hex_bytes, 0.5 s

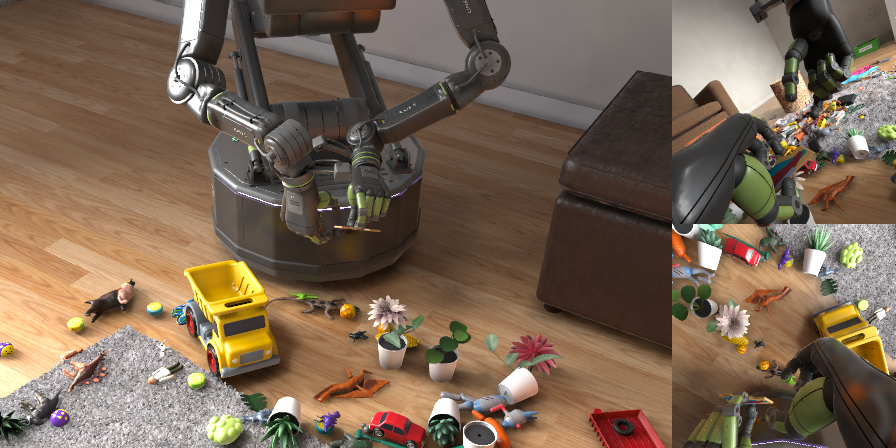R 17 804 1293, 47 57 68, -27 82 -50, 24, tips 15 20 124, 15 74 126, 6 43 75, -10 40 66, -21 39 59. L 68 858 1346, -12 83 -54, -18 52 84, 18, tips 17 -23 107, 18 -68 108, 6 -45 63, -10 -42 56, -22 -42 51. Camera 1119, 2 53 85, 100 -3 0

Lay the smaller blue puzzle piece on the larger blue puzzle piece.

7FF7F988B820817822BEE80080080080080080080080080080080080080080080080180480780180981BF76800800800800800800800800800800800800800800800
